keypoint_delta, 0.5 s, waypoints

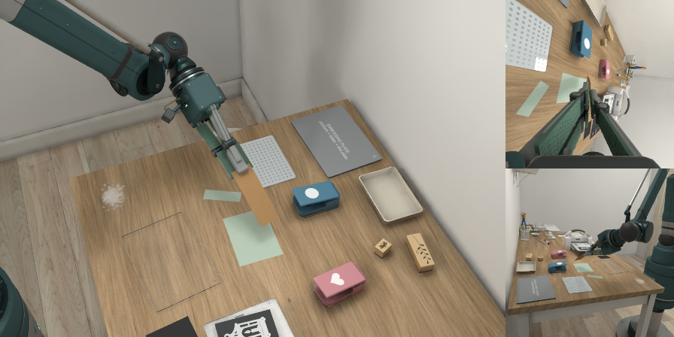R -62 1054 951, 50 55 -66, 34 -83 -44, 1. Camera 1952, -2 75 66, 100 3 0

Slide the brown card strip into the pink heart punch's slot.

R619525397488491483483498487
